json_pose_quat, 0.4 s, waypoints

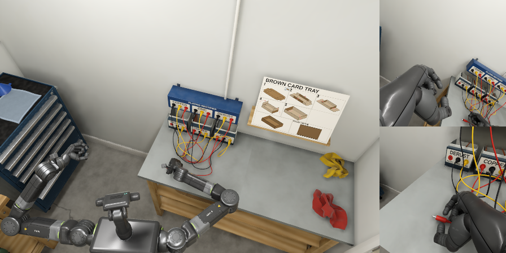R 533 -107 36, 6 50 -87, 99 -12 0, 10, tips 18 29 106, 18 65 108, 6 43 74, -10 40 66, -21 39 59. L 422 266 371, 31 -85 -42, -94 -35 1, 10, tips 18 -29 107, 18 -64 108, 6 -43 74, -10 -41 65, -22 -39 59. Base. Camera -278 -324 1602, 59 6 -81, 8 -100 -1
{"right": {"position": [0.533, -0.107, 0.036], "rotation": [0.173, -0.724, -0.639, -0.192], "gripper": 0.010, "thumb": [0.018, 0.029, 0.106], "index": [0.018, 0.065, 0.108], "middle": [0.006, 0.043, 0.074], "ring": [-0.010, 0.040, 0.066], "little": [-0.021, 0.039, 0.059]}, "left": {"position": [0.422, 0.266, 0.371], "rotation": [0.309, 0.693, -0.482, 0.439], "gripper": 0.010, "thumb": [0.018, -0.029, 0.107], "index": [0.018, -0.064, 0.108], "middle": [0.006, -0.043, 0.074], "ring": [-0.010, -0.041, 0.065], "little": [-0.022, -0.039, 0.059]}, "base": [0.000, 0.000, 0.000]}

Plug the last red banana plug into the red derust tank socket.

{"right": {"position": [0.549, -0.108, 0.006], "rotation": [0.170, -0.723, -0.641, -0.195], "thumb": [0.017, 0.029, 0.106], "index": [0.017, 0.064, 0.108], "middle": [0.006, 0.044, 0.073], "ring": [-0.010, 0.041, 0.065]}, "left": {"position": [0.422, 0.265, 0.373], "rotation": [0.307, 0.692, -0.483, 0.440], "middle": [0.006, -0.044, 0.074], "ring": [-0.010, -0.041, 0.066], "little": [-0.021, -0.039, 0.060]}}
